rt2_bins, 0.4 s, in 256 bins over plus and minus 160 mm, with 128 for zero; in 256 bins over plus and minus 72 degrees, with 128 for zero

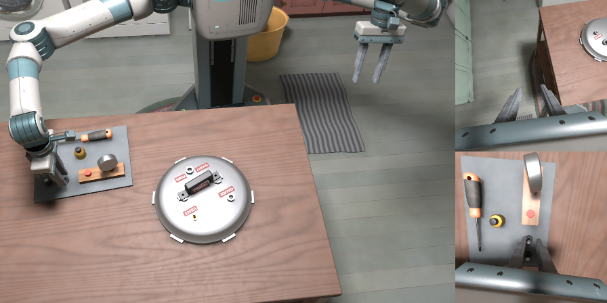R 547 -641 43, 0 0 -100, 100 -9 0, 26. L 517 309 245, 34 -10 -93, -16 -99 5, 52. Base. Camera 1210 -301 1109, -52 14 -85, 22 97 3

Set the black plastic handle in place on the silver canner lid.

0 131 140 184 127 125 123 123 128 128 128 128 128 128 152 128 128 128
